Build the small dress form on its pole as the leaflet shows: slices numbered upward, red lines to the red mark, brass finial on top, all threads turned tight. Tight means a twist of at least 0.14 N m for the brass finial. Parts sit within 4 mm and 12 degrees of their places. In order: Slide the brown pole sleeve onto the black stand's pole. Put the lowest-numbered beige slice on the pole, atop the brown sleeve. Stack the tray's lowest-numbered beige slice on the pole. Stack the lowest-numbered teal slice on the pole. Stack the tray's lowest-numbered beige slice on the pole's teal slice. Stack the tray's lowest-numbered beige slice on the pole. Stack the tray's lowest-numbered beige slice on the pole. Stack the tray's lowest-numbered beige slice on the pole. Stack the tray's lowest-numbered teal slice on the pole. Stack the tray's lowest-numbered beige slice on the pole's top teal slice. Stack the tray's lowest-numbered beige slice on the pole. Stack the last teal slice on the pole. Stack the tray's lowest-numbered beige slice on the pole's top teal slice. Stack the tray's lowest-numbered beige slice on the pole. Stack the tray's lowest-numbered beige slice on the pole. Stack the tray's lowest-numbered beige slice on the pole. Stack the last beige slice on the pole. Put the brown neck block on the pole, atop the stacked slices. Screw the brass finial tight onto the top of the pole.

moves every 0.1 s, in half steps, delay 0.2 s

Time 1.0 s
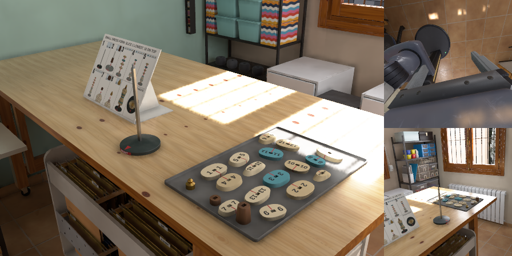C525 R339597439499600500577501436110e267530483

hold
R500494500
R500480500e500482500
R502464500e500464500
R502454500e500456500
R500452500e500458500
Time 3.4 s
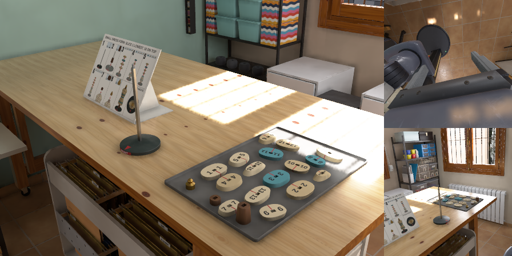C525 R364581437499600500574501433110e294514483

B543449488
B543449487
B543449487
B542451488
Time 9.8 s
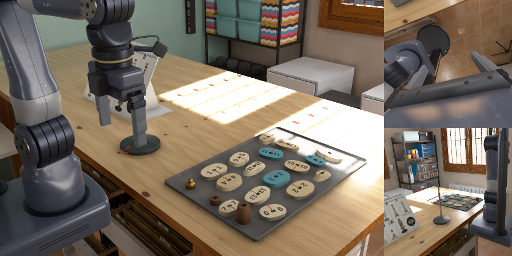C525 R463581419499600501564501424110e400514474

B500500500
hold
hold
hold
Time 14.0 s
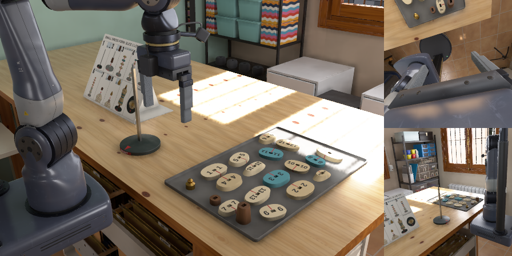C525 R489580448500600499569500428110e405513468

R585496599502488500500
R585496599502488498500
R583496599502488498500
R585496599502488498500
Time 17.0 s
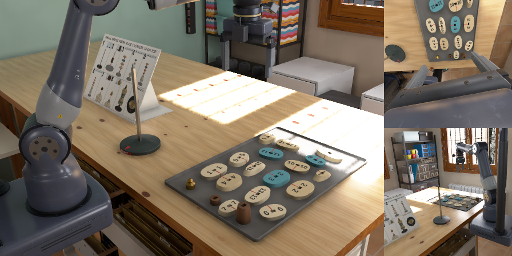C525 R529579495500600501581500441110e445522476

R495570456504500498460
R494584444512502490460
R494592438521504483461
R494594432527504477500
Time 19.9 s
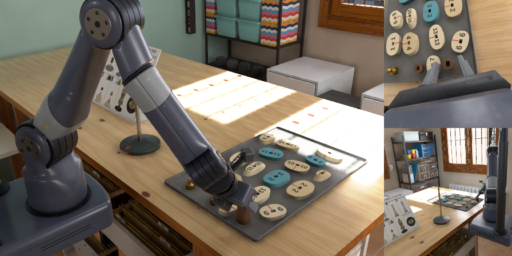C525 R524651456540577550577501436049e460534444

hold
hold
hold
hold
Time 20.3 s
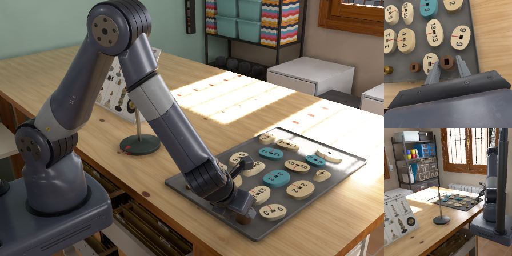C525 R524654456540577550577501436033e462535444

hold
R500498500500500500493
R500488500500500500504
R500474500
R498462502
R496454506
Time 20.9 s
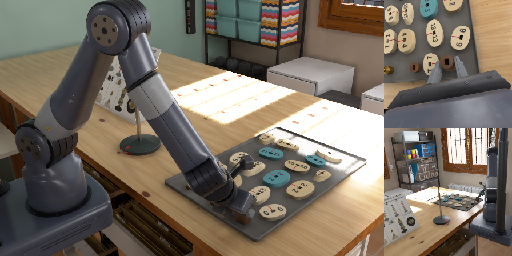C525 R524652456540577550577501436032e460534444

R483446523500490500500
R468438545500478500500
R456432567500468500500
R445428580502460500500
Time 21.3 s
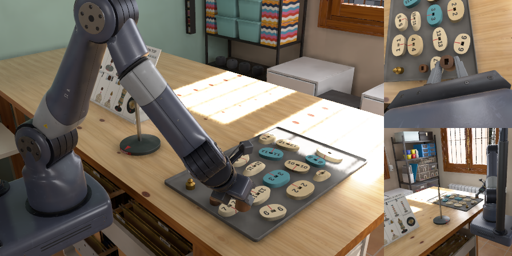C525 R521640461537577552582501442032e452527449

R441426586502452500500
R441424586500448502500
R443422586500444502500
R443420582502442500500
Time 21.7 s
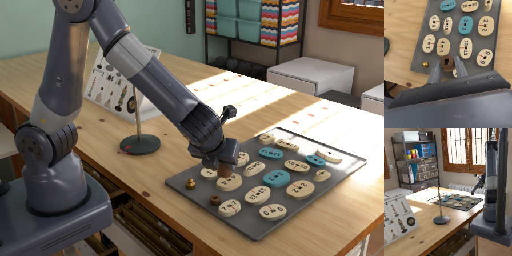C525 R508624479517577562596501473032e440520459

R441420582502440500500
R439422580502440500500
R437424582502440500500
R437428582502442502500
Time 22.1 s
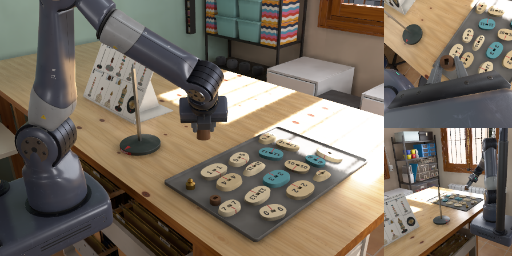C525 R497609495492577563599501511032e431516466

R435428584502442502500
R435430584502444500500
R435432584502450500500
R435434584502454502500
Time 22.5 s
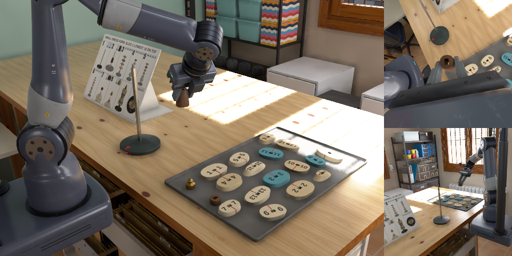C525 R482591515464577552583501556032e425515471

R446446572502462502500
R458460557502474502500
R471472541502484502500
R479482527502490500500
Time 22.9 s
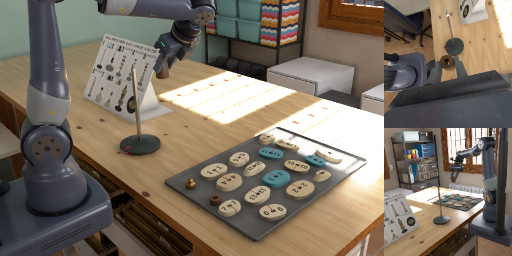C525 R470580530450577540564502577032e423515474

R487492516502494500500
R494496508
hold
hold
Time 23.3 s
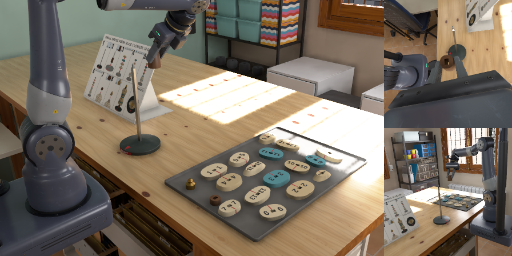C525 R467577534448576538560501580032e423515475

R500500500
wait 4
R490498512
R479496527
R467498543
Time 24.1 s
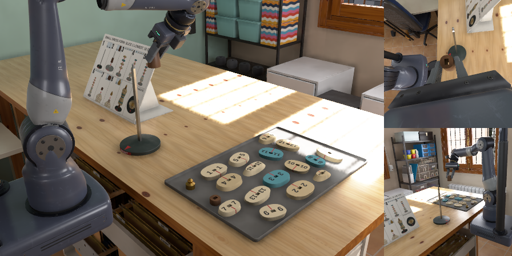C525 R467577535448576538560501580032e423515475

R458500553
R450502564
R448502568
R452504562
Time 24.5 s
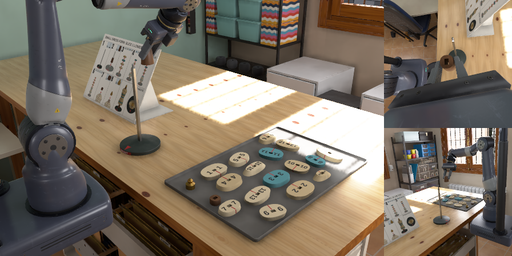C525 R459577545448576538560501580032e420515477

R462508549
R475508531
R483506519
R492504510
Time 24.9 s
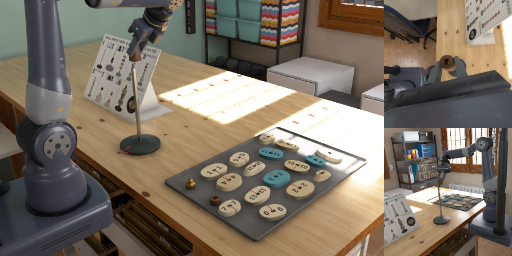C525 R448579559448577538560501580032e419515479

R496502504
hold
R500500500
hold
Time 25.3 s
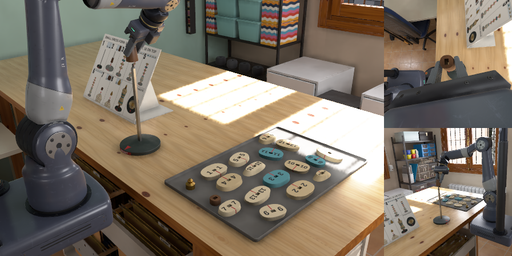C525 R447580560448576538560501580032e419515480

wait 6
R502500498
hold
hold
hold
R500500498
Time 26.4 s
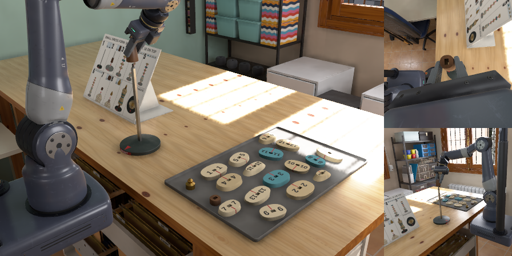C525 R447580560448576538560501580032e420515480

R502506498500498500500
R502508498
R500508498
R500506498
R500506498
R500506498
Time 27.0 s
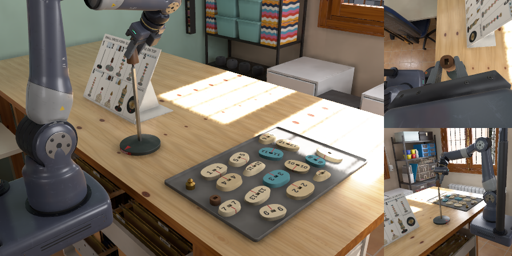C525 R448582560448576538559501581032e420515480

R500506498
R500508498
R500508498
R500510498
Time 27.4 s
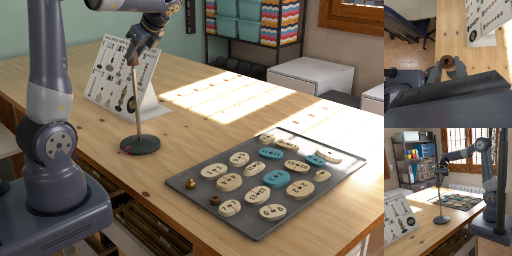C525 R448584560448576538559501581032e420515481

R500510498
R500510500
R500510500
R500510498
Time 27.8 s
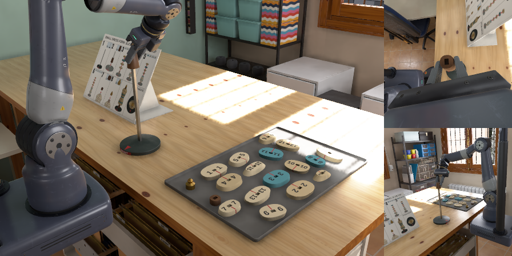C525 R448586560448576538559501581032e421515481

R500506498
hold
hold
R500526498
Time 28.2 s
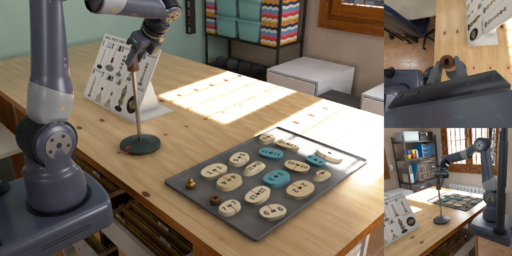C525 R447588560448576538559501581032e421515481

R500556498
R502582500
R502596498
R500606498
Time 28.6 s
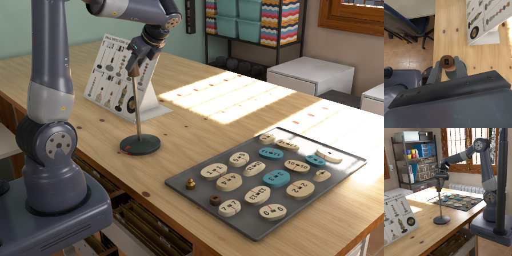C525 R447596560447576538559501581032e424516484

R500606498
R502606498
R502606498
R500606498
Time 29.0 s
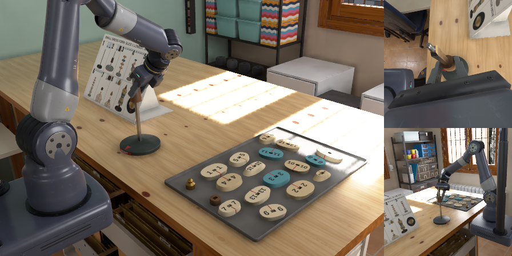C525 R447619560447576538559501581032e433521493

R500600498
R500582498
R500560498
R500538498
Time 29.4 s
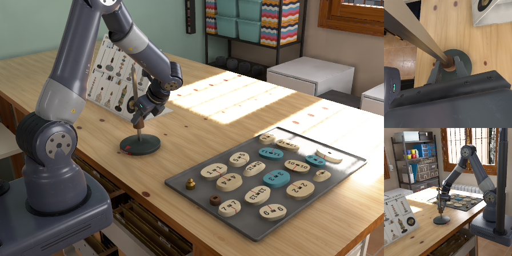C525 R447642560447576537559501581032e444529504

R500522498
R500510498
R500504498
hold
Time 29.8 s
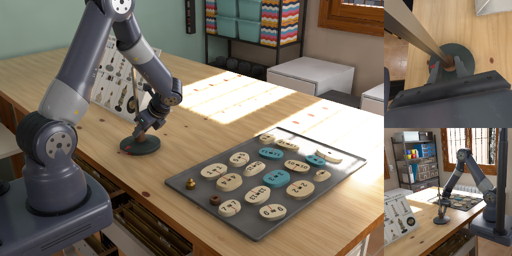C525 R447650560447576538559501581032e447532507

hold
R500500498498500500515
hold
hold
hold
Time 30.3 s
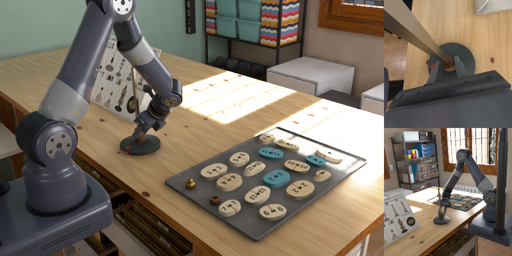C525 R447650560447577537559502581037e447532507

hold
hold
R502494498
R506486494
R514478488
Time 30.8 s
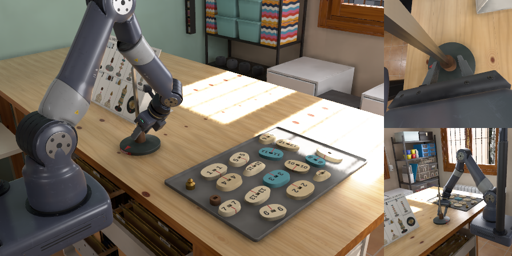C525 R447650560447577537559502581047e447532507

R523474481
R533470475498514496500
R541468471490538490500
R543468469483558483516
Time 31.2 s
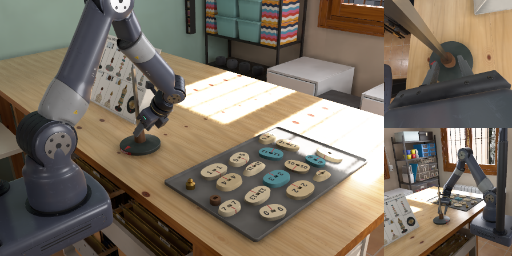C525 R451645557448577537560502580047e446529501

R543472471477572483500
R539476473474576485500
R537482473474576489500
R535486475478572493500
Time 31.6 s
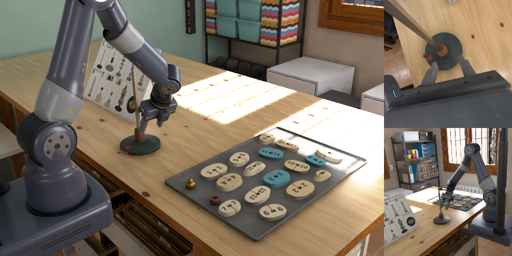C525 R461639551477587543590502545062e433520490

R533488477480568497500
R533492477482568501500
R533492477484568503500
R533494473484570505500
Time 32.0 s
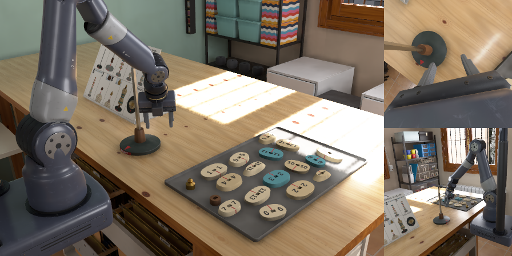C525 R469636545504595531599501486063e427517487

R533494471486576506500
R535496469488582506500
R535496467492586508500
R535496465494588508500
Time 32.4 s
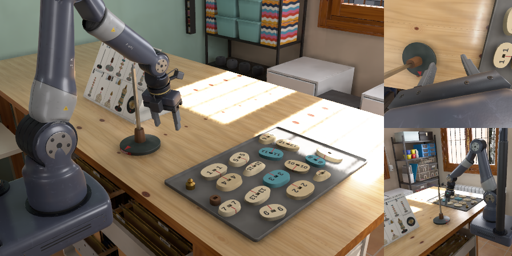C525 R475635540513598518581500442063e427518487

R533498463496590506500
R533498465498590504500
R531496465500588502500
R531496465500588498500
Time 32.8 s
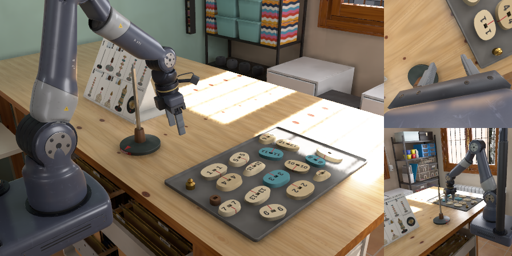C525 R484634532515599502519499402063e430518488

R529498465498588496500
R529498465496590494500
R529498465494588492500
R529498467492588490500
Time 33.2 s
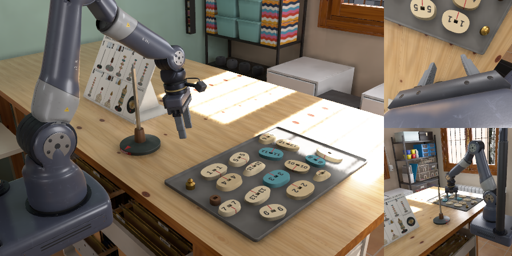C525 R491634524515598490453498412063e433520489

R527500469490588490500
R527504471486586492500
R527508471482586493500
R527512471478586495500
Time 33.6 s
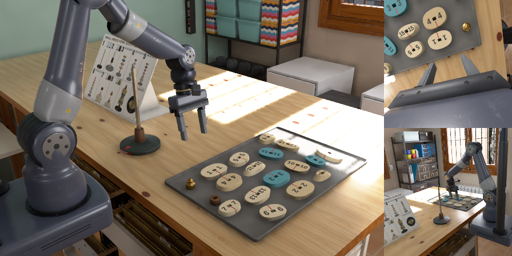C525 R496634518512596476412498452063e440523493

R527518473474586497500
R527524477472584501500
R527532481472582507500
R523536485474574511500
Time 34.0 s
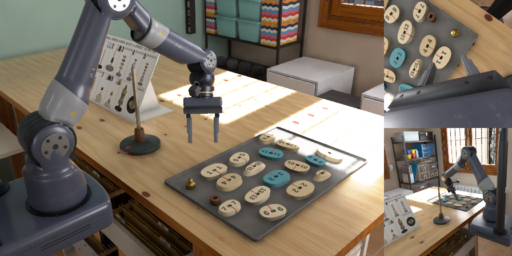C525 R503638512488588455403499523063e455534500

R514534488480560511500
R508528492486544510500
R504520496490530508500
R500514498494518504500
